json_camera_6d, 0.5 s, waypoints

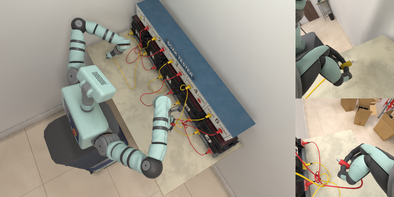R 140 141 1056, 52 13 84, -29 96 3, 1, tips 14 30 88, 15 48 91, 6 37 53. L -266 -306 1393, -18 -3 98, 81 -57 13, 1, tips 14 -30 89, 15 -48 91, 6 -38 52. Base. Camera 1265, 2 -38 -93
{"right": {"position": [0.140, 0.141, 1.056], "rotation": [0.804, 0.259, -0.535, -0.286, 0.958, 0.033], "gripper": 0.001, "thumb": [0.014, 0.030, 0.088], "index": [0.015, 0.048, 0.091], "middle": [0.006, 0.037, 0.053]}, "left": {"position": [-0.266, -0.306, 1.393], "rotation": [-0.557, -0.821, -0.124, 0.811, -0.570, 0.131], "gripper": 0.001, "thumb": [0.014, -0.030, 0.089], "index": [0.015, -0.048, 0.091], "middle": [0.006, -0.038, 0.052]}, "base": [0.000, 0.000, 0.000]}

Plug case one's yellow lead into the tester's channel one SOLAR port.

{"right": {"position": [0.152, 0.110, 1.058], "rotation": [0.923, -0.016, -0.383, 0.067, 0.990, 0.121], "gripper": 0.000, "thumb": [0.018, 0.050, 0.076], "index": [0.021, 0.028, 0.075], "middle": [0.006, 0.037, 0.053]}, "left": {"position": [-0.227, -0.399, 1.353], "rotation": [-0.168, -0.983, 0.078, 0.959, -0.181, -0.218], "gripper": 0.000, "thumb": [0.018, -0.050, 0.076], "index": [0.020, -0.028, 0.075], "middle": [0.006, -0.038, 0.052]}, "base": [0.000, 0.000, 0.000]}
